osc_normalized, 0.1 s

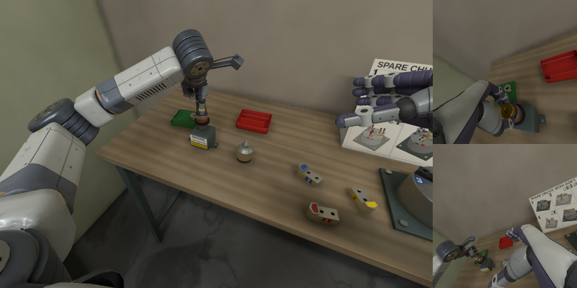R 421 -43 1183, 21 88 -42, 97 -22 1, 96, tips 15 -12 123, 21 106 124, 4 106 125, -13 107 122, -28 104 102. L 590 300 990, 0 0 -100, -85 -53 0, 27, tips 15 -23 124, 24 -65 125, 6 -66 125, -10 -40 59, -21 -40 54. Camera 126 35 1318, 67 31 -68, 42 -91 0

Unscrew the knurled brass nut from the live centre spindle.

[0.000, 0.000, 0.000, 0.000, 0.000, 0.000, -1.00, 0.000, 0.000, 0.000, 0.000, 0.000, 0.000, 0.000, 0.000, 0.000, 0.000, 0.000, 0.000, 0.000, 0.000, 0.000, 0.000, 0.000, 0.007, 0.000, 0.000, 0.000, 0.75, 0.000, 0.000, 0.000, 0.000, 0.000, 0.000, 0.000, 0.000, 0.000, 0.000, 0.000, 0.000, 0.000, 0.000, 0.000]
